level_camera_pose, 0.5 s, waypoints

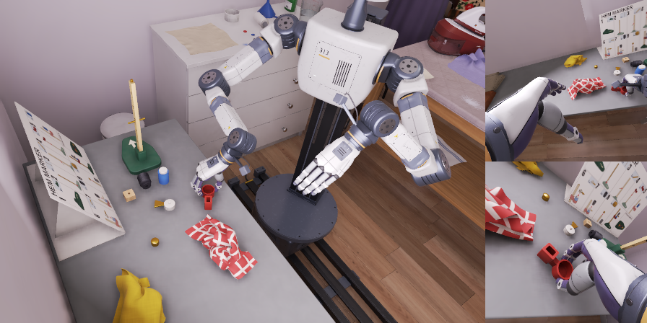R -17 968 822, 0 100 0, -96 0 -30, 38, tips 15 20 124, 24 72 125, 6 72 125, -10 40 63, -21 39 57. L 260 703 684, -25 94 23, 66 0 75, 96, tips 15 12 123, 21 -106 124, 4 -106 125, -13 -107 122, -28 -104 102. Base. Camera 991, 7 70 71, 99 -10 0
R496742456500600500404500470038t500500500i500500500m500500500r500500500l500500500 L565676421475594523566500575096t500500500i500500500m500500500r500500500l500500500 B500500500

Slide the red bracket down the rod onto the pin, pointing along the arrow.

R495737456500600500405500470023t501511498i499493499m500495499r500500495l500501497
